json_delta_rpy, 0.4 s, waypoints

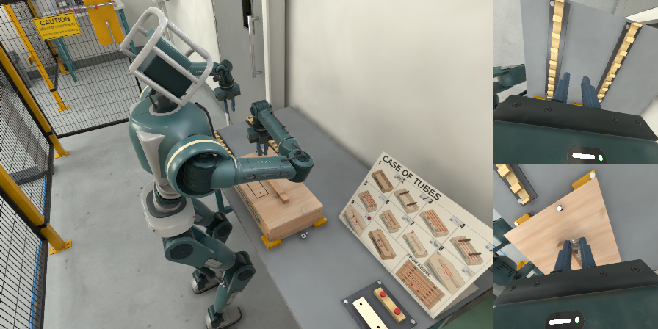R 365 35 139, -1 0 -100, 97 -25 -1, 17. L 354 353 189, 1 2 -100, 100 0 1, 23. Base. Camera -55 -860 941, 27 70 -66, 90 -42 -8

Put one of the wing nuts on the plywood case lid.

{"right": {"position": {"x": 4.4, "y": 72.5, "z": -5.0}, "rotation": {"roll": 0.4, "pitch": -0.2, "yaw": 0.0}, "grip": 0.08}, "left": {"position": {"x": 0.1, "y": 0.0, "z": 0.1}, "rotation": {"roll": -0.1, "pitch": 0.0, "yaw": 0.0}}, "base": {"forward": 0.1, "left": 0.0, "turn_left": 0.0}}
